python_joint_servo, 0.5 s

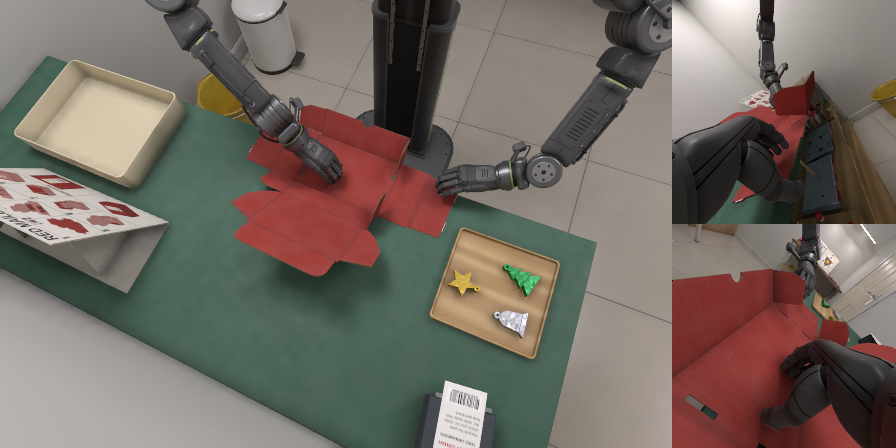R joints 66 32 -119 91 86 -17 -32, 393 -47 15, 0 -1 -100, 6 100 -1, 53, tips 13 7 105, 18 73 105, 3 72 105, -10 72 102, -23 74 92. L joints -6 56 -38 83 146 -47 -125, 323 251 8, 17 -45 -88, -29 82 -48, 44, tips 12 -11 104, 18 -67 105, 3 -68 105, -10 -68 102, -23 -70 92. Torso joints 847. Base. Camera 778 244 869, -29 -22 -93, -40 91 -9
right.servo_j([1.151, 0.552, -2.069, 1.595, 1.492, -0.304, -0.550])
right.gripper.move(0.053)
right.move_thumb(0.013, 0.007, 0.105)
right.move_index(0.018, 0.073, 0.105)
right.move_middle(0.003, 0.072, 0.105)
right.move_ring(-0.010, 0.072, 0.102)
right.move_little(-0.023, 0.074, 0.092)
left.servo_j([-0.112, 0.984, -0.655, 1.444, 2.548, -0.812, -2.182])
left.gripper.move(0.044)
left.move_thumb(0.012, -0.011, 0.104)
left.move_index(0.018, -0.067, 0.105)
left.move_middle(0.003, -0.068, 0.105)
left.move_ring(-0.010, -0.068, 0.102)
left.move_little(-0.023, -0.070, 0.092)
torso.move(0.847)
base.move(0.000, 0.000, 0.000)

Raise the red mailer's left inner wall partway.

right.servo_j([1.146, 0.535, -2.075, 1.571, 1.492, -0.318, -0.546])
right.gripper.move(0.057)
right.move_thumb(0.013, 0.007, 0.104)
right.move_index(0.018, 0.070, 0.105)
right.move_middle(0.002, 0.084, 0.107)
right.move_little(-0.023, 0.073, 0.092)
left.servo_j([-0.108, 0.980, -0.656, 1.449, 2.540, -0.804, -2.172])
left.move_index(0.018, -0.068, 0.105)
left.move_little(-0.023, -0.069, 0.092)
